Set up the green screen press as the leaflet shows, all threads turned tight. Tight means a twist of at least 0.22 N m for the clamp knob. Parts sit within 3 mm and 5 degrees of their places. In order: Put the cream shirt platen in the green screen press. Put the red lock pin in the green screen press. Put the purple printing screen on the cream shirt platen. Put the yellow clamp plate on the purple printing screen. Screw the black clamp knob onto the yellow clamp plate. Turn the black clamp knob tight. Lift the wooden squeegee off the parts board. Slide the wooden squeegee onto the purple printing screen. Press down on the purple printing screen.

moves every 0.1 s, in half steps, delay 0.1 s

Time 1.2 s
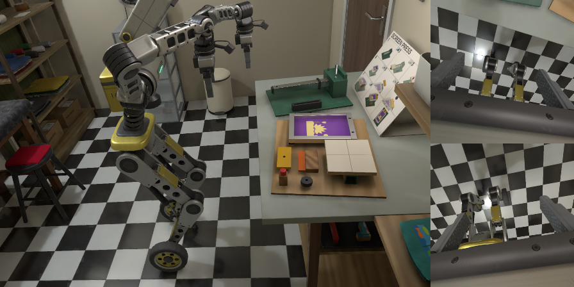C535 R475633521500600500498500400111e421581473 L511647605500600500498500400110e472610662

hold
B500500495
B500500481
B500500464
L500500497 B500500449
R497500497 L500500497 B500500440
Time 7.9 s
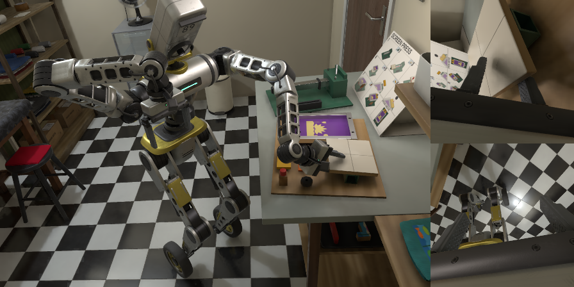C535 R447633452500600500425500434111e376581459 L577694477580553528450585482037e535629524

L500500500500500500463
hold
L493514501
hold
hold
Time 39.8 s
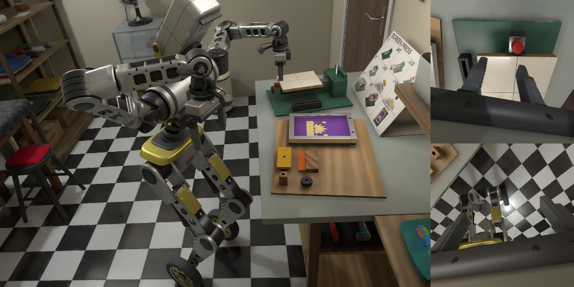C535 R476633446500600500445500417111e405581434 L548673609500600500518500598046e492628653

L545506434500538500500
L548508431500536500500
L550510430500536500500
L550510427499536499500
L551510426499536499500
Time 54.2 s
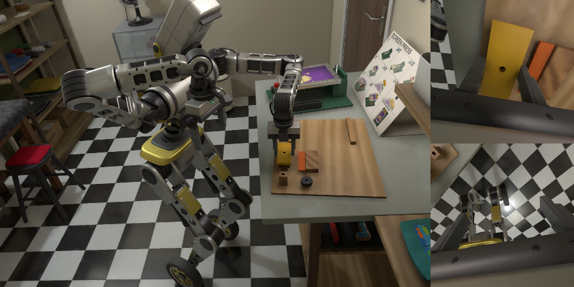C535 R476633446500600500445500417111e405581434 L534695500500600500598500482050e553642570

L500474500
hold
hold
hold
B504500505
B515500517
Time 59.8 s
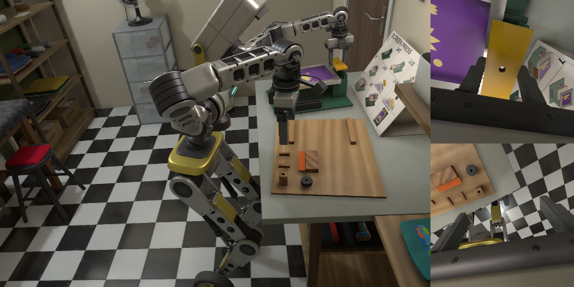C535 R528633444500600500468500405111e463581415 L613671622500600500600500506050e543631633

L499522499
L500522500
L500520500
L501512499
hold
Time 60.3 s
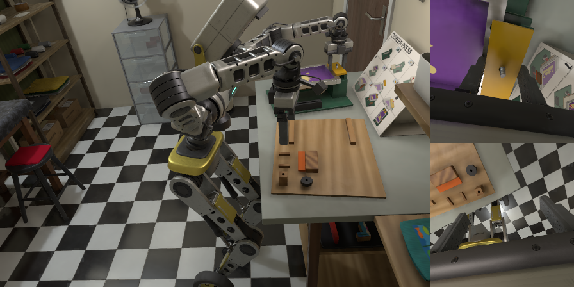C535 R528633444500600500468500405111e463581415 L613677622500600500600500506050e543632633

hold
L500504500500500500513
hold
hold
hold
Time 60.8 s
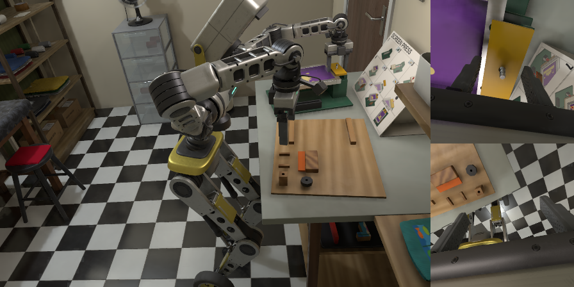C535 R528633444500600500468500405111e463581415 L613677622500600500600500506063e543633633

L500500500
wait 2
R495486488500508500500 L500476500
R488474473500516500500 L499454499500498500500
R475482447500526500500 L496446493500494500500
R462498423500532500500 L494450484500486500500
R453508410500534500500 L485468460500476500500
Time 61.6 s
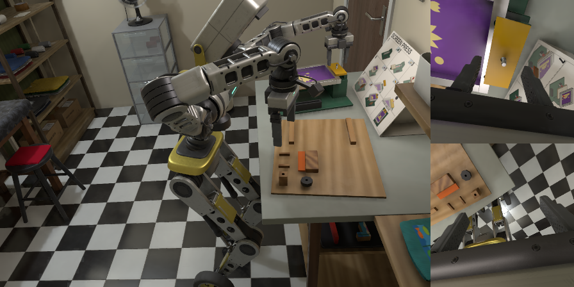C535 R524629436500600500454500411111e458583413 L612668621500600500600500510063e543631633

R447512410500536500500 L473488435500468500490
R447512416500536500500 L465502418501464501500
R449512424499532501500e451550482 L463508409500464500500
R464510449499526501500e465524497 L462512405500466500500
R480506475499518501500e479506503 L459514405499468501500
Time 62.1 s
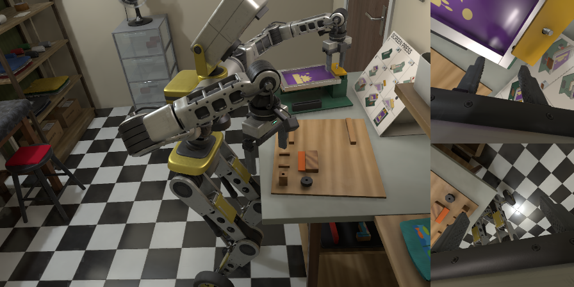C535 R511632413500600501429501430111e443598405 L604666600500600501592499540053e543631633

R493502490e490500504 L459514405499470501500
R497500497500502500500e497498503 L460514403500470500500
Re499498501 L462516405500472500500
L460516406497472500500
L460516406497472500500e535498468
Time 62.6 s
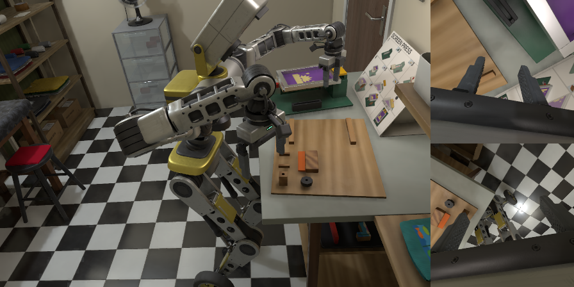C535 R509633411500600501425501434111e440599406 L593670574500600501578499563053e548632629

L460516403500474500500e540498461
L460516403500474500500e543502452
L462516405499472501500e543504447
L462514405499472501500
L460516406500474500500
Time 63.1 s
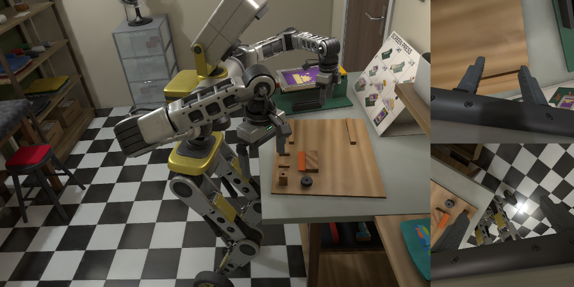C535 R509633411500600501425501434111e440599406 L582675547500600501559500581053e559632616

L459518405500474500500
L459516405499474499500
L462516405499474499500
L462516405499474501500
L462516405499472501500
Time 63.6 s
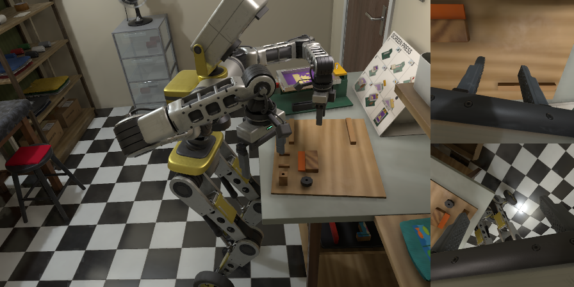C535 R509633411500600501425500434111e440599406 L570679521500600501537499593053e569634594

L460518406500472500500
L460518406500472500500
L460516406499472499500
L460516406499470499500
L459518405500468500500
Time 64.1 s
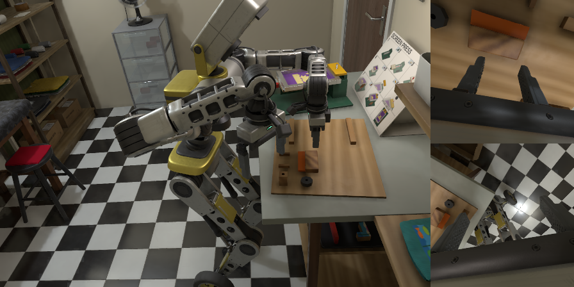C535 R509633411500600501425500434111e440599406 L559684494500600501511499599053e572636567

L462518405500468500500
L461516408497466500500
L467514419497466500500
L473512435499468499500
L482508457499474499500
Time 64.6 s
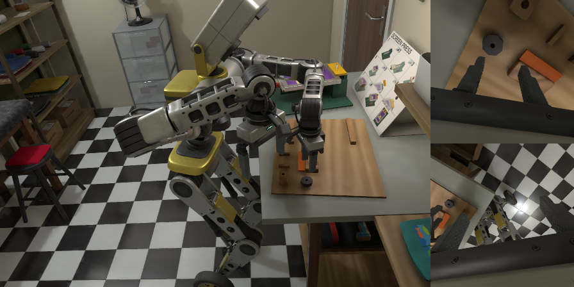C535 R509633411500600501425500434111e440599406 L549688470500600501479499598053e565638542

L491504478500482500500
L498500491
hold
hold
hold
hold
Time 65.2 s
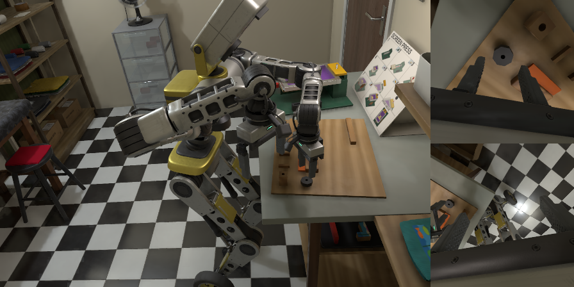C535 R509633411500600501425501434111e440599406 L547689466500600501468499595053e562639536

L501520501
L501542504497500500500
L501552504
L500552503
L500544500
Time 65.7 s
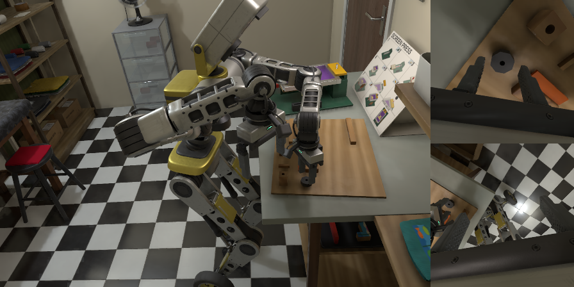C535 R509633411500600501425501434111e440599406 L547698466500600500469500595053e562642537

L500532500
L500516500
L500506500
hold
hold
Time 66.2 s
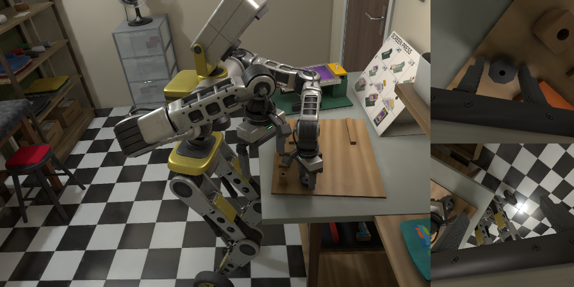C535 R509633411500600501425501434111e440599406 L547704466500600500469500595053e561646537

L500498500500500500460
L500498500500500500460
L500500500500500500462
hold
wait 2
L500476500
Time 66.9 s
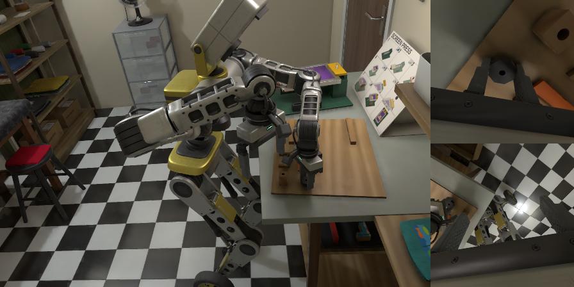C535 R509633411500600501425501434111e440599406 L547704466500600500469500595036e561646537

L500450503500498500500
R500500500 L504442510500490500500
L509444522500482500500
L518456540500472500500
L526470558501466501500
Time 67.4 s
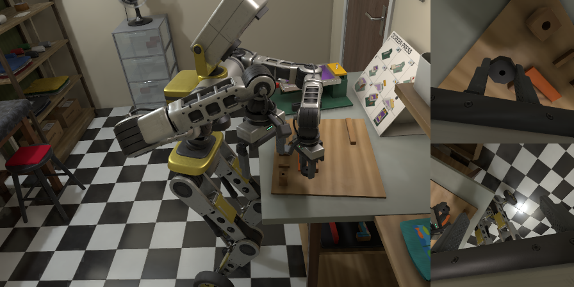C535 R509633411500600501425501434111e440599406 L548692469500600499462501592036e564640539

L534478572501462501500
L538480582500462500500
L540480591500464500500
L541480595501464501500
L543482597503466500500
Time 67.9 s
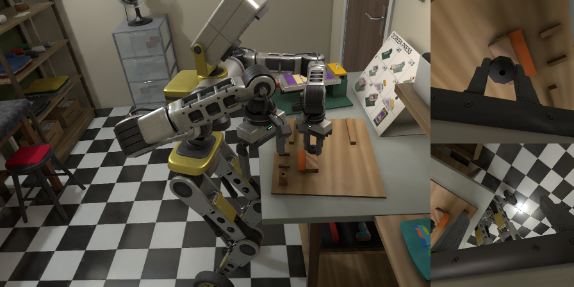C535 R509633411500600501425501434111e440599406 L558685489500600499432501574036e571638560

L544482595503466500500
L543482594500468500500
L541482595500468500500
L543484597501468501500
L543484597501468501500
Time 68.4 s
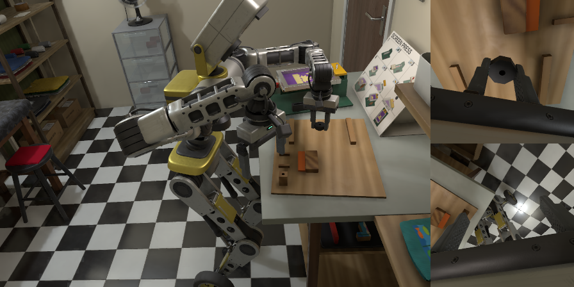C535 R509633411500600501425501434111e440599406 L569680516500600499412501548036e571637587

L543484597500470500500
L543484597501470499500e465484583
L544484595501470499500
L544482595500470500500
L543484597501470501500
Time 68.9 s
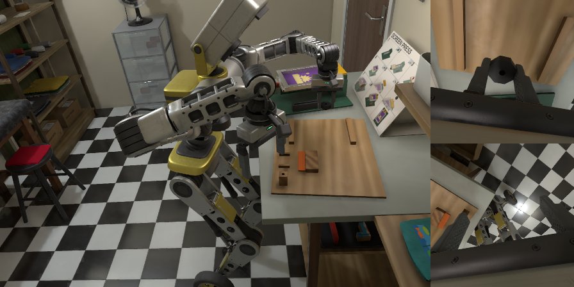C535 R509633411500600501425501434111e440599406 L581676543501600499402501520036e562634611

L543484597501470501500
L544484595500470500500
L544484595501468499500
L543484597501468499500
L543484597500468500500
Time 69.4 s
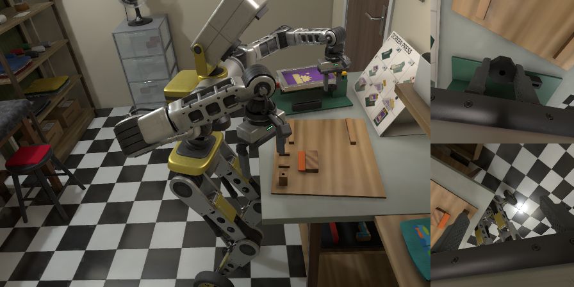C535 R509633411500600501425501434111e440599406 L594671570500600499400500490036e551633626

L543486597500468500500
L543486597501466499500
L544484595501464499500
L541484592501464499500
L539486587501464499500
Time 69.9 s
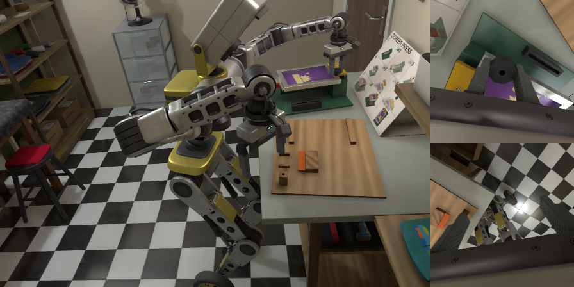C535 R509633411500600501425501434111e440599406 L605667596500600499409500459036e545632631

L536488581501462501500
L531488569501464501500
L526490555501466499500e510488491
L517494536501474499500e506488495
L509496519501482499500
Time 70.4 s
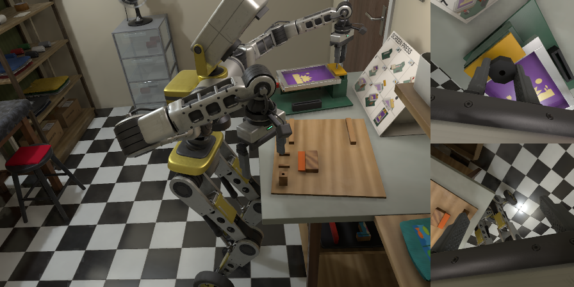C535 R509633411500600501425501434111e440599406 L615664617500600499428499430036e547630630

hold
L501500499500498500500
hold
hold
L491510508
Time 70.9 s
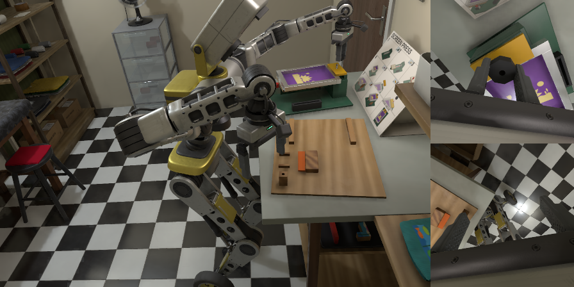C535 R509633411500600501425501434111e440599406 L616663620500600500434500424036e547629629

L484518512
L485520511
L493518507
L496516504501500501500
L499514501
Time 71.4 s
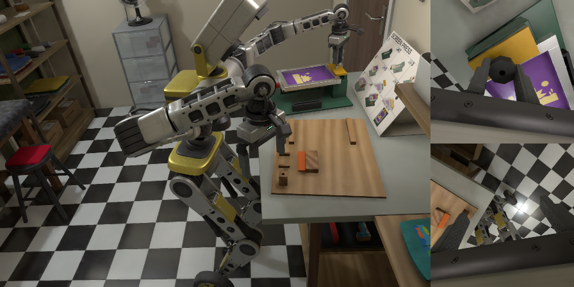C535 R509633411500600501425501434111e440599406 L613668622500600500434500425036e544631632

L500514500
L500516500
L500518500
L500516500
L500510500
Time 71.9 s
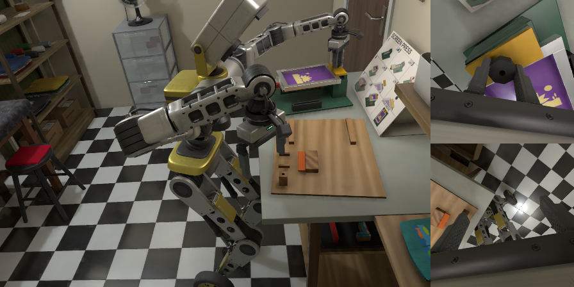C535 R509633411500600501425501434111e440599406 L613672622500600500434500425036e543632633

hold
hold
L500506500500546500500
L500506500500592500500
L500506500499608501500
L500506500499612501500
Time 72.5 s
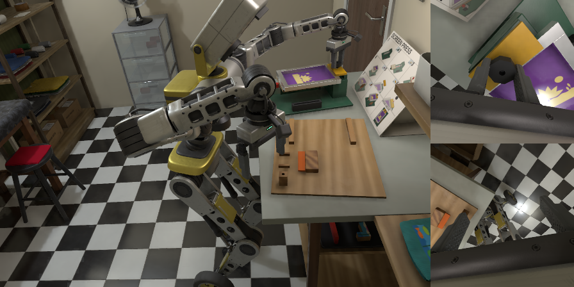C535 R509633411500600501425501434111e440599406 L613672622500600500413500451036e543632633

L500506500500612500500
L500506500499610501500
L500506500499610501500
L500506500499612501500
L500506500500612503500
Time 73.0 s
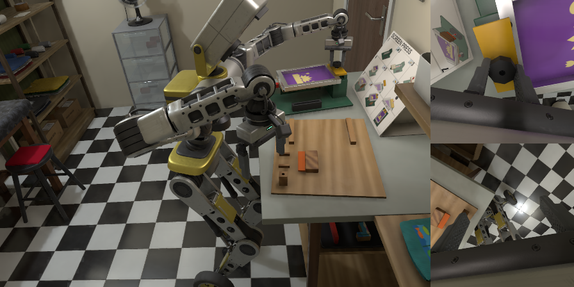C535 R509633411500600501425501434111e440599406 L613672622500600500414500550036e543632633

L500506500500610503500e500496500
L500506500500610503500
L500506500500612503500
L500506500501612501500
L500506500501610501500
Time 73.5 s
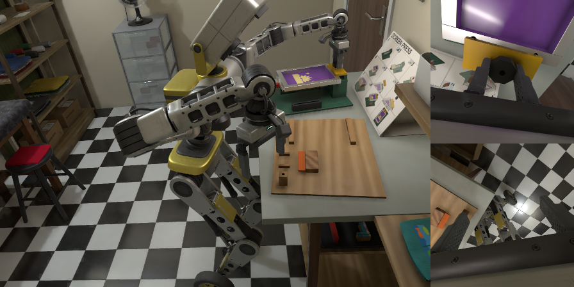C535 R509633411500600501425501434111e440598406 L613672622500600500500500600036e543632633

L500506500501610501500
L500506500501612501500
L500506500501612501500
L500504500501610501500
L500504500501610501500
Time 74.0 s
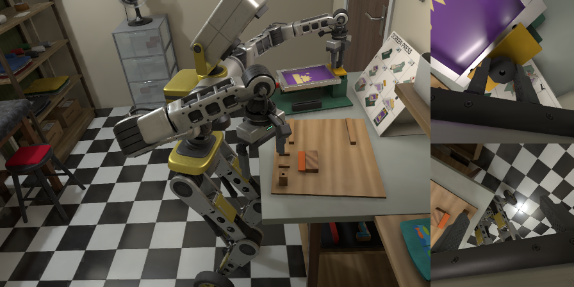C535 R509633411500600501425501434111e440598406 L613672622500600500587500550036e543632633

L500504500501612501500
Re501500501 L500504500501612501500e500494500
L500504500500610500500
L500504500500610500500
L500504500500612500500
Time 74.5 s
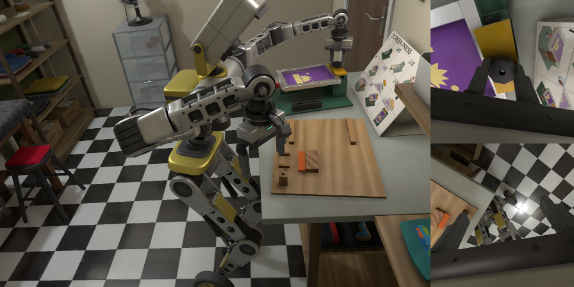C535 R509633411500600501425501434111e440598406 L613672622500600500587500450036e543631633

L500504500500612500500
L500504500500604500500
L500504500500572500500
L500504500500536500500
hold
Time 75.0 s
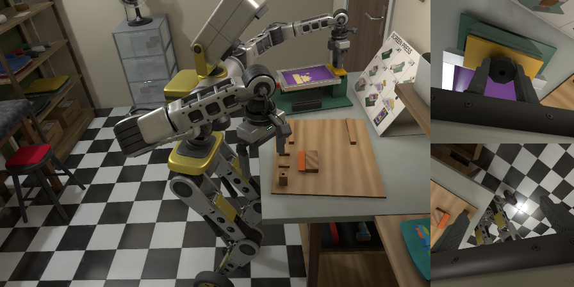C535 R509633411500600501425501434111e440598406 L613673622500600500513500401036e543632633

hold
L500504500500502500513
hold
hold
hold
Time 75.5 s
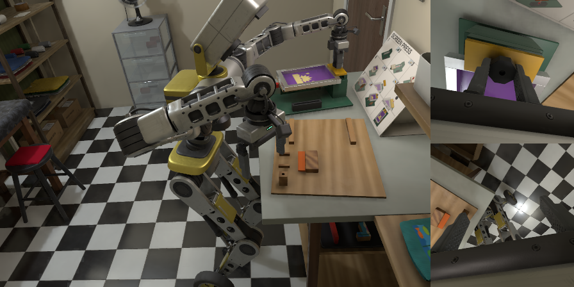C535 R509633411500600501425501434111e440598406 L613673622500600500507500400036e543632633

hold
hold
L500500500500492500500
L500500500500452500500
L500500500500412500500
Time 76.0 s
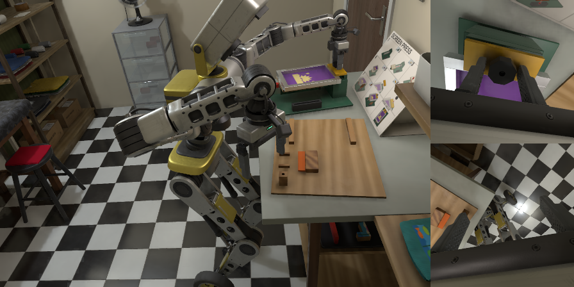C535 R509633411500600501425501434111e440598406 L613673622500600500509500400049e543632633

L500500500500394500500
L500500500500392500500
Re500502500 L500500500500390500500e500494500
L500500500500390500500
L500498500501390499500
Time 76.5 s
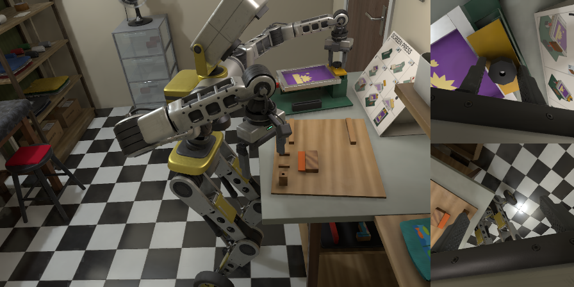C535 R509633411500600501425501434111e440599406 L613673622500600500586500450049e543632633

L500500500501390501500
L500500500500392500500
L500500500501392499500
L500500500500390500500
L500500500500390500500
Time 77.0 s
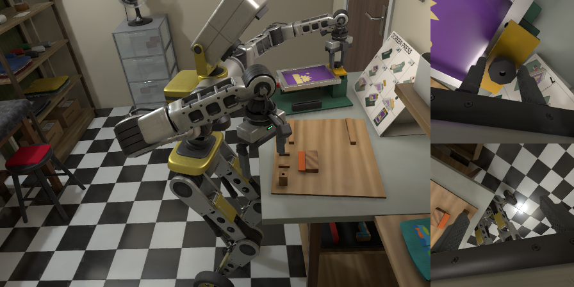C535 R509633411500600501425501434111e440599406 L613673622500600500587500549049e543632633

L500502500500390500500
L500500500500390500500
Re500500500 L500500500500390500500e500494500
L500500500501392499500
L500500500501392499500
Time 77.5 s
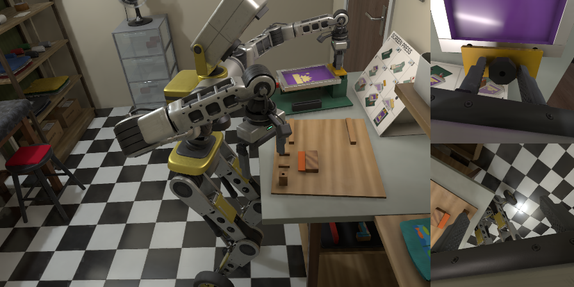C535 R509633411500600501425501434111e440599406 L613673622499600500500500600049e543632633

L500500500500390500500
L500500500500390500500
L500500500500390500500
L500500500500390500500
L500500500500392500500
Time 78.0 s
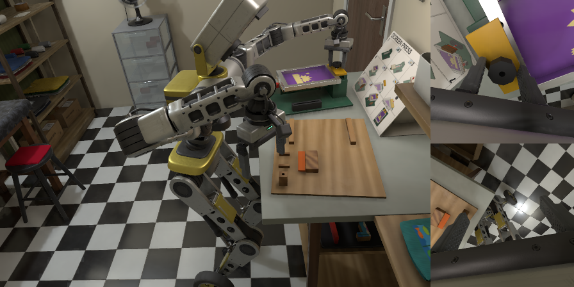C535 R509633411500600501425501434111e440599406 L613673622500600500414500551049e543632633

L500500500500392500500
L500500500500390500500
L500500500500390500500
Re500500500 L500500500500398500500e500494500
L500500500500430500500
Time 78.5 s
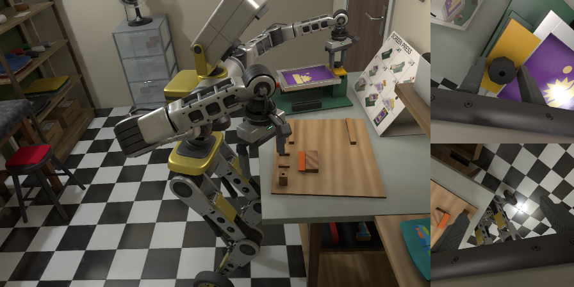C535 R509633411500600501425501434111e440599406 L613673622500600500413500451049e543633633

L500500500500466500500
L500500500500488500500
L500500500
hold
L500500500500500500460
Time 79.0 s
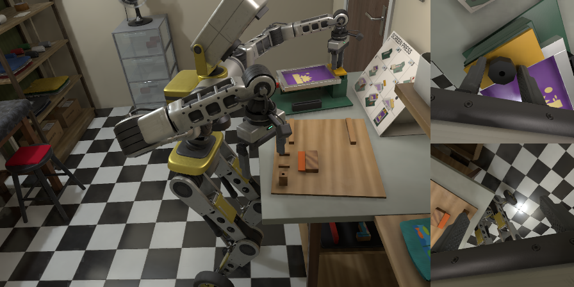C535 R509633411500600501425501434111e440599406 L613673622500600500435500424049e543632633

L500500500500500500460
L500500500500500500464
hold
L500500500500508500500
L500500500500546500500
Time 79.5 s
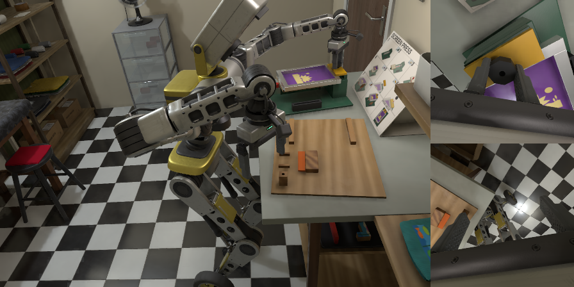C535 R509633411500600501425501434111e440599406 L613673622500600500434500425036e543632633

L500500500500588500500
L500500500500606500500
L500500500500610500500
L500500500500610500500
L500500500500610500500
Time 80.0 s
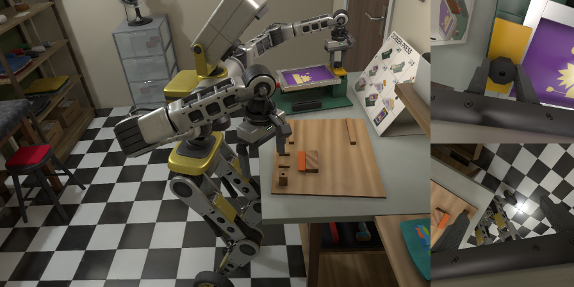C535 R509633411500600501425501434111e440599406 L613673622500600500400500501036e543632633

L500500500500610500500
L500500500501610501500
L500500500501608501500
L500500500500608500500e500494500
L500500500500610500500
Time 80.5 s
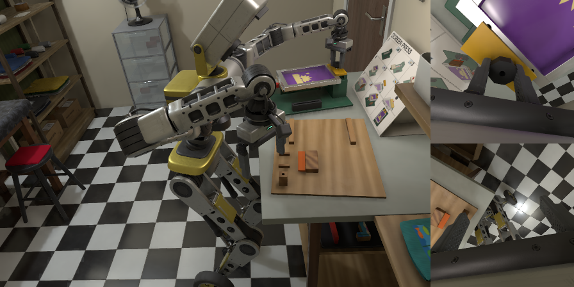C535 R509633411500600501425501434111e440599406 L613673622500600500450500587036e543632633

L500500500501610501500
L500500500501610501500
L500500500500610500500
L500500500500610500500
L500500500501610501500
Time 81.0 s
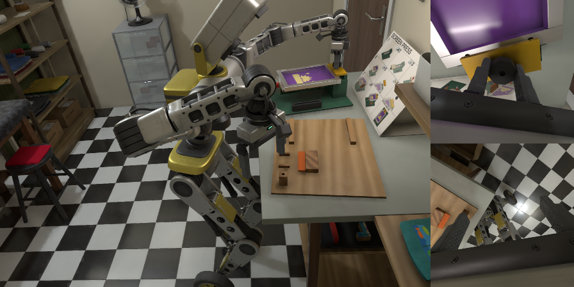C535 R509633411500600501425501434111e440598405 L613673622500600500550500586036e543632633

L500500500501610501500
L500500500500610500500
L500500500500610500500
L500500500501610501500
Re501500501 L500500500500610500500e500492500
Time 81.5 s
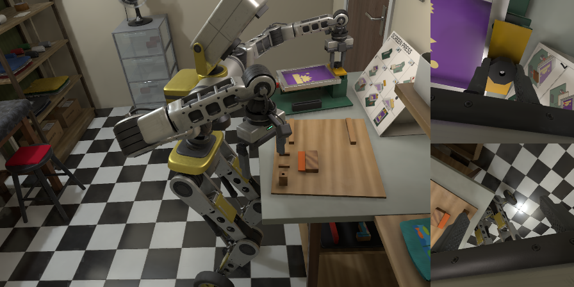C535 R509633411500600501425501434111e440598405 L613673622500600500600500500036e543632633

L500498500500608500500
L500498500500608500500
L500498500500610500500
L500498500500610500500
L500498500500604500500
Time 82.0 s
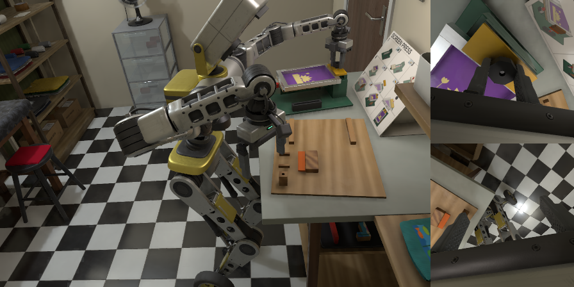C535 R509633411500600501425501434111e440598406 L613673622500600500550500413036e543631633

L500498500500572500500
L500498500500536500500
hold
hold
L500498500500500500500
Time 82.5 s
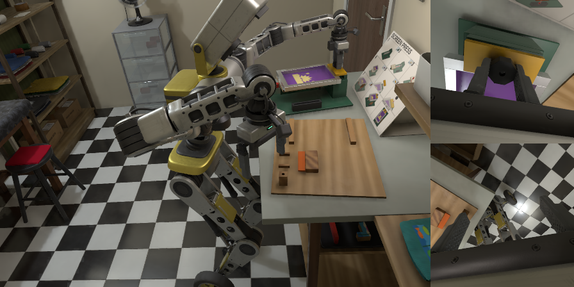C535 R509633411500600501425501434111e440598406 L613673622500600500507500400036e543632633

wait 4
L500496500
hold
hold
L500496500500500500513
hold
hold
hold
L500502500501476501500
L500502500500432500500
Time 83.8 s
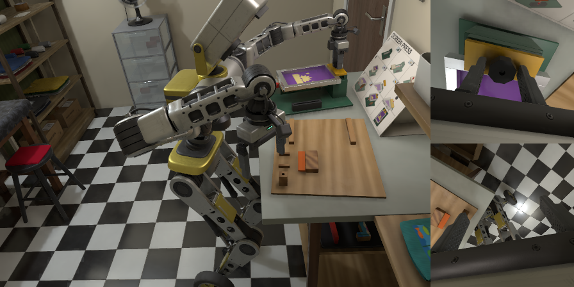C535 R509633411500600501425501434111e440598406 L613673622500600500507500400049e543631633

L500500500500400500500
L499500501500392500500
L499500499500392500500
L500500500500390500500
Re501500501 L500500500500390500500e499494501
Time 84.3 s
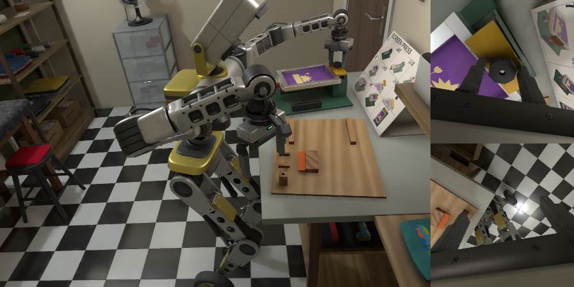C535 R509633411500600501425501434111e440598406 L613673622500600500580500440049e543632633

L500500500500390500500
L500500500501390499500
L500500500501390499500
L500500500500392500500
L500500500500392500500
